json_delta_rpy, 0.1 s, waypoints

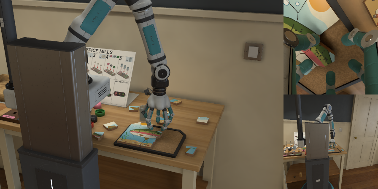R 241 -295 55, -2 3 -100, -3 -100 -3, 66, tips 0 -41 146, 39 -13 147, 24 33 147, -24 33 146, -39 -13 146. Base. Camera -1038 -728 781, 85 34 -40, 37 -93 -1

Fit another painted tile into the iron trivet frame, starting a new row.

{"arm": {"position": {"x": 106.0, "y": 6.2, "z": 3.4}, "rotation": {"roll": -0.4, "pitch": -1.2, "yaw": 32.1}, "grip": 0.41, "thumb": {"thumb_x": 0.0, "thumb_y": 0.5, "thumb_z": -0.1}, "index": {"index_x": 0.6, "index_y": 0.0, "index_z": -0.7}, "middle": {"middle_x": 0.2, "middle_y": 0.1, "middle_z": -0.1}, "ring": {"ring_x": 0.0, "ring_y": -0.1, "ring_z": -0.1}, "little": {"little_x": -0.1, "little_y": -0.1, "little_z": -0.1}}, "base": {"forward": 0.0, "left": 0.2, "turn_left": 0.0}}
